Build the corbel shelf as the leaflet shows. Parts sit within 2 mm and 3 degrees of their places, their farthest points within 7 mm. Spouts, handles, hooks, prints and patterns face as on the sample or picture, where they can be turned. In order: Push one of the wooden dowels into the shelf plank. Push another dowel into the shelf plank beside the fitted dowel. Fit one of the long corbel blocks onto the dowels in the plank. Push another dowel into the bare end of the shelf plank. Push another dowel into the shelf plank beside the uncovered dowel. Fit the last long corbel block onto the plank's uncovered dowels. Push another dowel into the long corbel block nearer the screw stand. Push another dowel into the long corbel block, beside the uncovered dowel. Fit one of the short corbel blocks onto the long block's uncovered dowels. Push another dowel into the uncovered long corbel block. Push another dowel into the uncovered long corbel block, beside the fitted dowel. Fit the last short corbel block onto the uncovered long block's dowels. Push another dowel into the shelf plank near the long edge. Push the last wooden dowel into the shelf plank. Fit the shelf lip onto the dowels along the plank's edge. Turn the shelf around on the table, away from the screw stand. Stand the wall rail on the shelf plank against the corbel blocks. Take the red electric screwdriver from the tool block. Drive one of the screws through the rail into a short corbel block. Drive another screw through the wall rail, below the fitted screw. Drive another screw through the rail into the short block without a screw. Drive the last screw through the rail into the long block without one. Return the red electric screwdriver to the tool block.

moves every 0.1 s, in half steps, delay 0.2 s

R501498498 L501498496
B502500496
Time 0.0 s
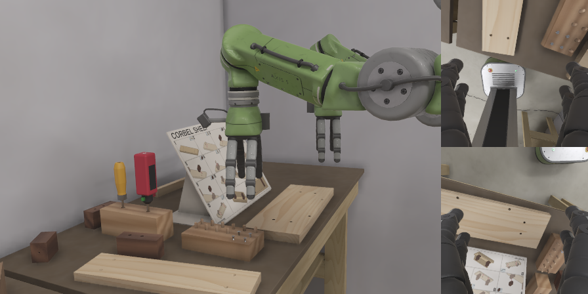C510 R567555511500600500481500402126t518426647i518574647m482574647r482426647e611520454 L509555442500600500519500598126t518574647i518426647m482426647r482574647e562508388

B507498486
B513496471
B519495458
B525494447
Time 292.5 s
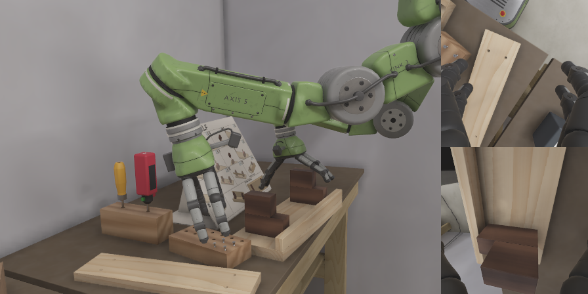C510 R551586538517598490415520549126t518399627i518602629m482602629r482398629e612535516 L493565421526597501503500400120t519568647i518432647m482432647r482568647e553513423

R483498459501504503500t500502502m500498502r500501501
R475498443500504500500t500509506i500485509m500485509r500515509
R469498435500504500500t500502502i500498502m500498501r500501501
R470498437500504500500t500508505i500487508m500488507r500514508
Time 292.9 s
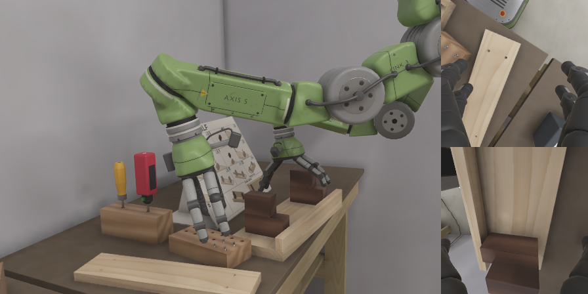C510 R548586532516598490416519550126t518404631i518596632m482597632r482404633e611536516 L493565421526597501503500400120t519568647i518432647m482432647r482568647e553513423

R479498454499504502500t500498499i500504497m500504497r500495497
R488498470t500498499i500504497m500504497r500495497
R497500486
hold
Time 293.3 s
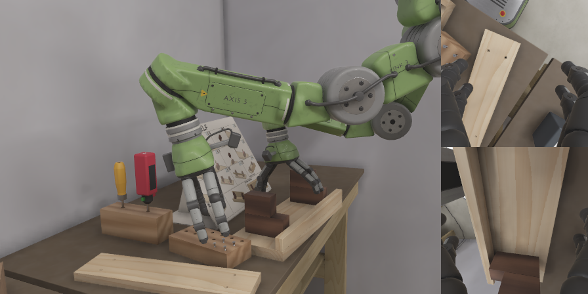C510 R542586520516598490417518553126t518409635i518589638m482589637r482412638e608536514 L493565421526597501503500400120t519568647i518432647m482432647r482568647e553513423

Rt500499499
hold
hold
R502504501
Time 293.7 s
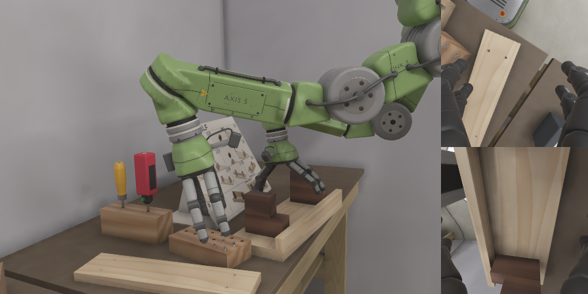C510 R542586519515598490417518553126t518406633i518594634m482594634r482406634e608536514 L493565421526597501503500400120t519568647i518432647m482432647r482568647e553513423

R503510499
R505518498
R507526498
R510534497500502500500
R510538497
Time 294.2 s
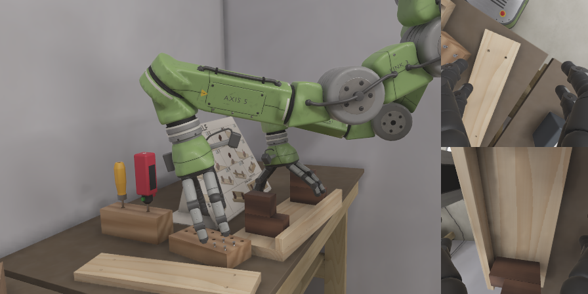C510 R542588519515598490417518553126t518406633i518594634m482594634r482406634e608537514 L493565421526597501503500400120t519568647i518432647m482432647r482568647e553513423

R508536497500500500500
R506528496
R505518498
R504512500
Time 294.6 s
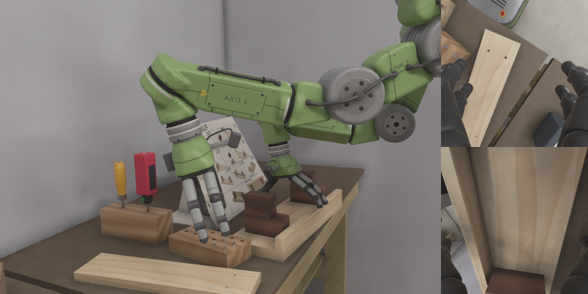C510 R543596518516598490418519553126t518406633i518594634m482594634r482406634e610538513 L493565421526597501503500400120t519568647i518432647m482432647r482568647e553513423

hold
hold
hold
Rt500504504i500496502m500495503r500503501
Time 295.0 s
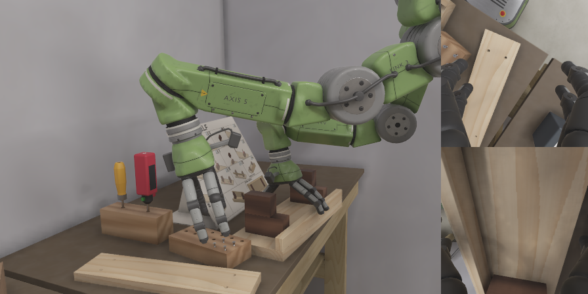C510 R544599518516598490417519553126t518406633i518594634m482594634r482406634e610538513 L493565421526597501503500400120t519568647i518432647m482432647r482568647e553513423

hold
Rt500505504i500496502m500495503r500503501
Rt500506504i500495503m500495504r500504502
Rt500506504i500495504r500505504
Rm500496503
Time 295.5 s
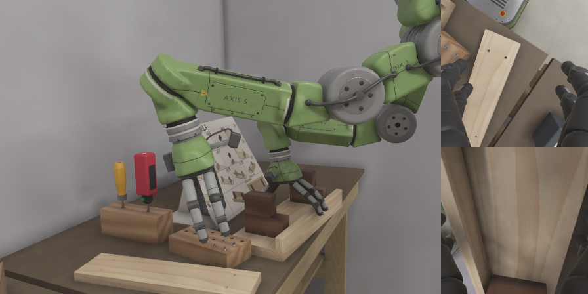C510 R544599518516598490417519553126t518410637i518591636m482590636r482409635e610538513 L493565421526597501503500400120t519568647i518432647m482432647r482568647e553513423

Rt500504503i500496503m500494504r500504503
Rt500499499i500495503m500494503r500505503
Ri500495504m500495504r500505504
Ri500495503m500499500r500500501
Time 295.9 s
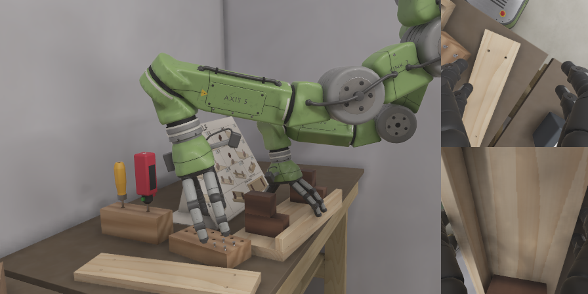C510 R544599517516598490417519553126t518415640i518586639m482585640r482413639e610538513 L493565421526597501503500400120t519568647i518432647m482432647r482568647e553513423

Rt500510505i500485506m500485506r500515506
Rt500537511i500445508m500444508r500556510
Rt500562508i500410493m500409493r500591497
Rt500570504i500400483m500399483r500601487
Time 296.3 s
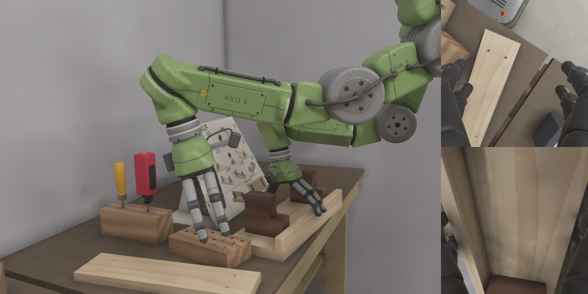C510 R544599518516598490417519553126t518414639i518582642m482582642r482414640e610538513 L493565421526597501503500400120t519568647i518432647m482432647r482568647e553513423

R505502504500498500500i500400482m500399482r500600486
R507502509500496500500i500399482
R511504521500490500500
R516504536500482500500t500568502i500399481
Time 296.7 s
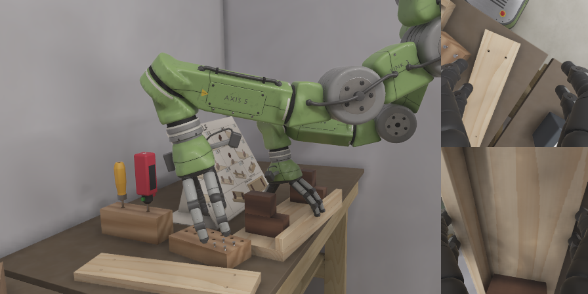C510 R544599518516598489417519553126t518418641i518581642m482581642r482418641e610538513 L493565421526597501503500400120t519568647i518432647m482432647r482568647e553513423

R523504547502478501500
R526504555500474500500
R526504561500470500500
R528504562500468500500
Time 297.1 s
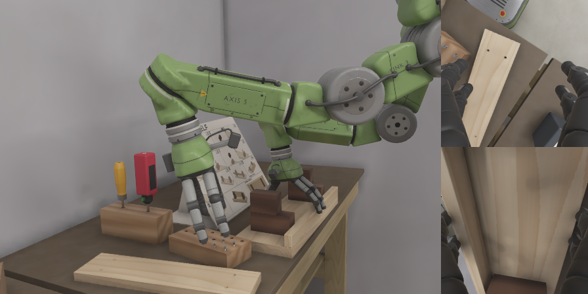C510 R546599524517598491413519545126t519418641i518581642m482581642r482418641e611538514 L493565421526597501503500400120t519568647i518432647m482432647r482568647e553513423

R528504562500468500500
R528504562500468500500t500567503i500398481m500398481
R528504562500468500500
R528504562500468500500
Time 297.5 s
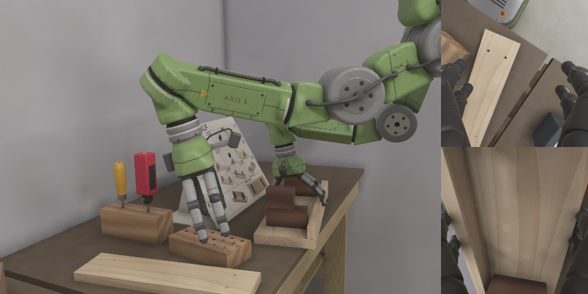C510 R551599536518598494406519528126t519419641i518581642m482581642r482418641e613538515 L493565421526597501503500400120t519568647i518432647m482432647r482568647e553513423

R528504562500470500500
R526504561500470500500
R525504563500468500500
R525504563500468500500
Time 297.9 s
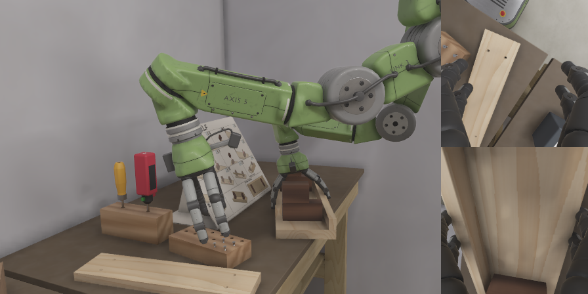C510 R556599548519598498402519509126t519418641i518581642m482581642r482418641e614538517 L493565421526597501503500400120t519568647i518432647m482432647r482568647e553513423

R525504563500468500500
R526504561500468500500
R526504561500468500500t499566503i500397480m500397481
R526504561500468500500
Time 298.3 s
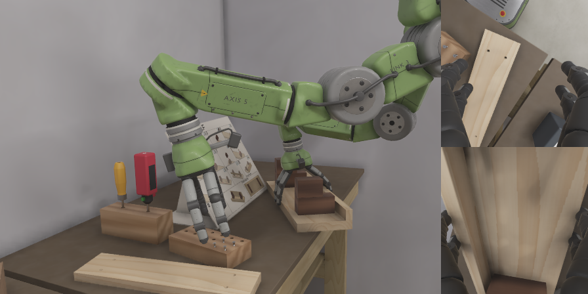C510 R561599561519598502402519490126t519419641i518581642m482581642r482418641e614537518 L493565421526597501503500400120t519568647i518432647m482432647r482568647e553513423

R525504563500468500500
R525504563500468500500
R525504563500468500500
R526504561500470500500
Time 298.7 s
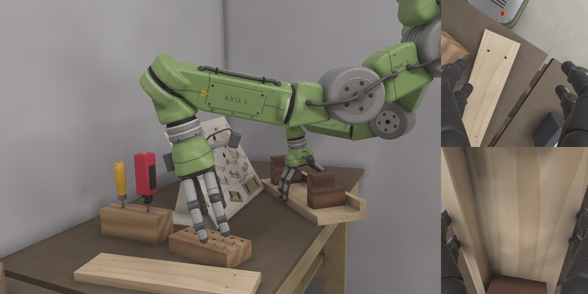C510 R565599574518598506406519471126t518419641i518581642m482581642r482418641e613537521 L493565421526597501503500400120t519568647i518432647m482432647r482568647e553513423

R526504561500470500500
R526504561500470500500t500564503i500396480m500396480
R523504562500470500500
R524504561500470500500
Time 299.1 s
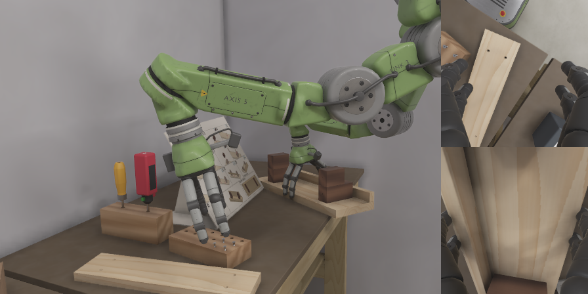C510 R570599586517598509414519453126t518419641i518582642m482581642r482419641e612536524 L493565421526597501503500400120t519568647i518432647m482432647r482568647e553513423

R524504561500470500500
R524504561500470500500
R527504559500470500500i500395479
R525504559500470500500
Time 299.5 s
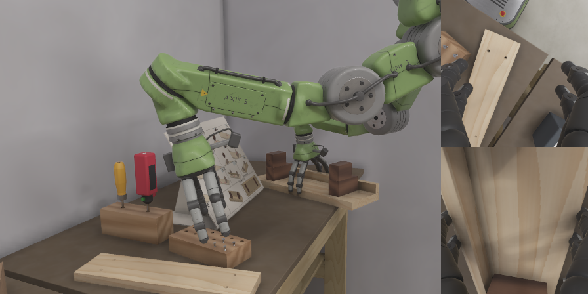C510 R574599599514598513426519436126t518420641i518582642m482581642r482419641e611535530 L493565421526597501503500400120t519568647i518432647m482432647r482568647e553513423

R525504559500470500500
R524504561500470500500
R526504561500472500500t500563503m500395479r501597486
R526504561500470500500
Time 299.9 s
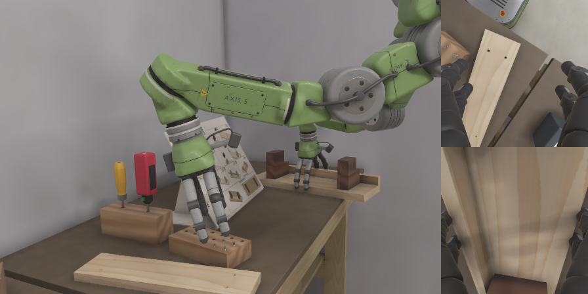C510 R579599612511598516441519422126t518419641i518582642m482582642r482419641e611533536 L493565421526597501503500400120t519568647i518432647m482432647r482568647e553513423

R524504561498470499500i500393478m500394479
R525504559498470499500
R524504556500472500500
R522504549499474502500
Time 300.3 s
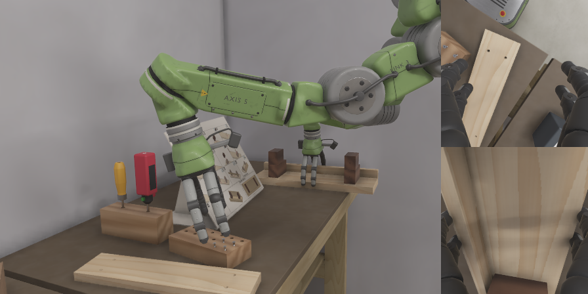C510 R583599623508598517456519412126t518420641i518582641m482582641r482420641e610531544 L493565421526597501503500400120t519568647i518432647m482432647r482568647e553513423

R519504539499480502500
R513504527498486499500t500560503m501392478r501595486
R510504514498492499500
Ri501392477
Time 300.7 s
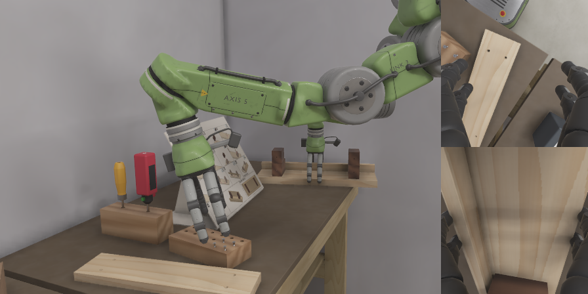C510 R587599635504598519474519405126t518421641i518583641m482583641r482420642e610527551 L493565421526597501503500400120t519568647i518432647m482432647r482568647e553513423

R504504501498496499500
hold
hold
Ri501391477r501594487
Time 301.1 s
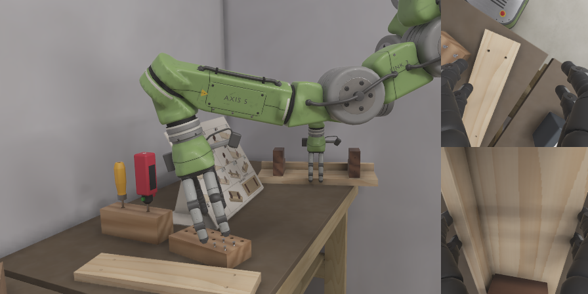C510 R588599637504598519477519405126t518421641i518583641m482583641r482420642e610526553 L493565421526597501503500400120t519568647i518432647m482432647r482568647e553513423

hold
Rt500530507i500437507m500438507r500551507
R503502499t500499500i500498501m500498501r500500501
Ri500501499m500501499r500499500
Rt500500499i500502498m500502498r500500499
Rt500500499i500502498m500502498r500500499
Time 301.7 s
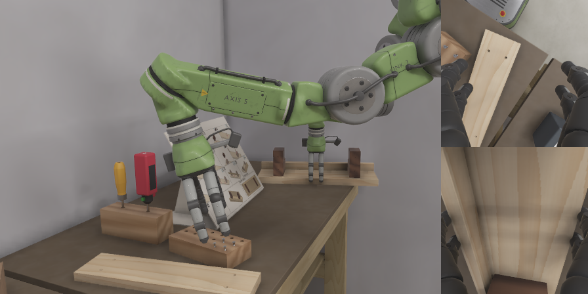C510 R588599637504598519478519404126t518418640i518583641m482583641r482417640e610526553 L493565421526597501503500400120t519568647i518432647m482432647r482568647e553513423

Rt500499499i500502499m500502499r500499499
R501498498t500492495i500506496m500506496r500493496
Rt500491495m500506496r500490494
Rt500494498i500503498m500503498r500492496
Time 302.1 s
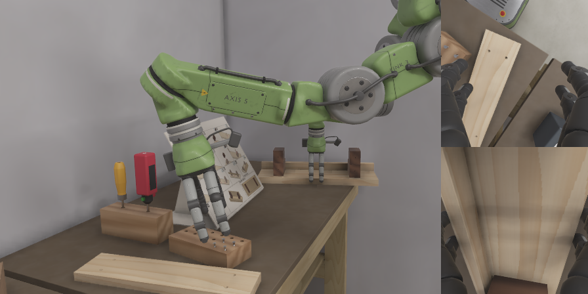C510 R588599637504598518478519404126t518416639i518587638m482587638r482415639e610526553 L493565421526597500503500400120t519568647i518432647m482432647r482568647e553513423

Rr500497499
Rr500502501
hold
Rr500502501
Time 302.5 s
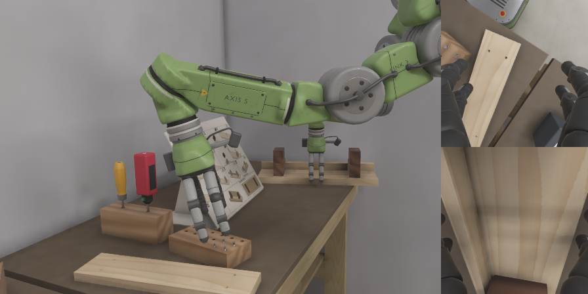C510 R588599637504598518478519404126t518409636i518591636m482590636r482408635e610526553 L493565421526597501503500400120t519568647i518432647m482432647r482568647e554513423

R499498497
hold
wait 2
R501490496
R502480494
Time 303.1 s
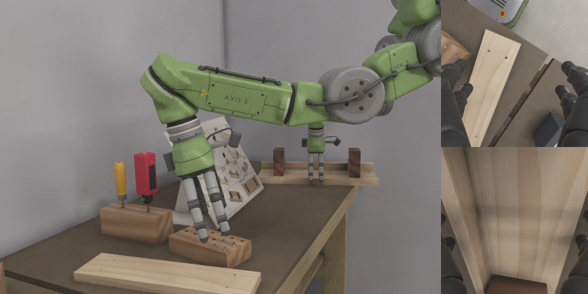C510 R588599637504598518478519404126t518409636i518590636m482590636r482410636e610526553 L493565421526597501503500400120t519568647i518432647m482432647r482568647e553513423

R501466492
R500456489
R498448489
R500452489
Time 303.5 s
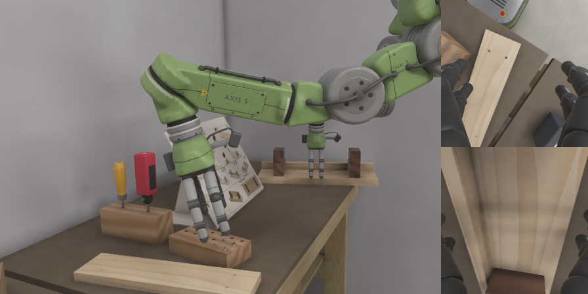C510 R588594636504598518478519404126t518409636i518590636m482590636r482410636e611527552 L493565421526597500503500400120t519568647i518432647m482432647r482568647e554513423

R499462491
R500476494
R501488498
hold
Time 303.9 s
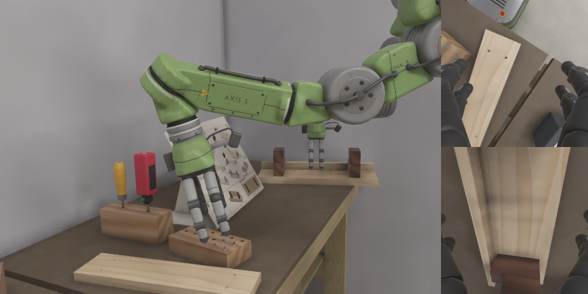C510 R587585634504598519478519404126t518409636i518590636m482590636r482410636e611527550 L493565421526597501503500400120t519568647i518432647m482432647r482568647e553513423

hold
Rt500501501i500499501m500499501r500501501
Rt500505503i500495503m500496503r500505503
Rt500511507i500490507m500490507r500510507
Rt500514509i500486509m500486509r500514509
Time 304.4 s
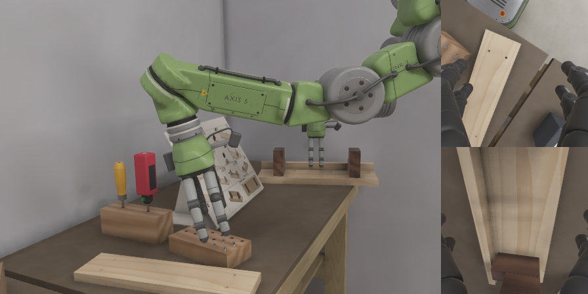C510 R587584634504598518478519404126t518410637i518590636m482590636r482410636e611527550 L493565421526597500503500400120t519568647i518432647m482432647r482568647e553513423

Rt500512507i500487508m500487508r500513508
hold
hold
Rt500501501
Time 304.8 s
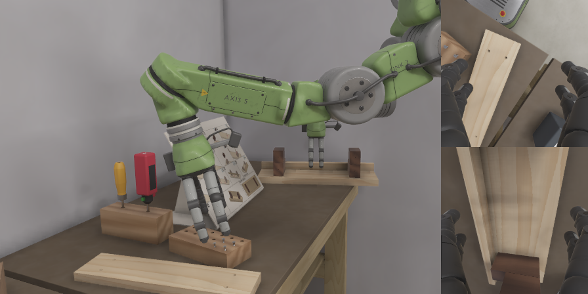C510 R587584634504598518478519404126t518424646i518577645m482577645r482423645e611527550 L493565421526597501503500400120t519568647i518432647m482432647r482568647e553513423

hold
L501500503502502501500t500495500i500504500m500505500r500496500
L501504513501506503500
L499508532502512505500i500504500r500496500e505508508
L497512552505520508500t499500500i500500499m500501500r500501500e510506512
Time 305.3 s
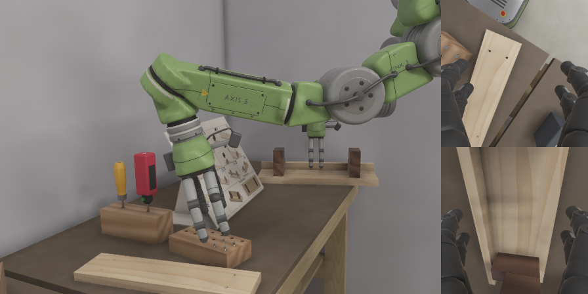C510 R587584634504598518478519404126t518426647i518574646m482574646r482426646e611527550 L493565422526597501502500400116t519565647i518434647m482435647r482566647e554513423

L496516573506528511500t500488502i500521503m500521503r500479503e513506518
L496520590508534514500t500501500i500501500m500501500r500499500e511510521
L496524601507538515500t500493501i500513502m500512501r500488502
L494526605507540515500t500505499i500492498m500491498r500508498
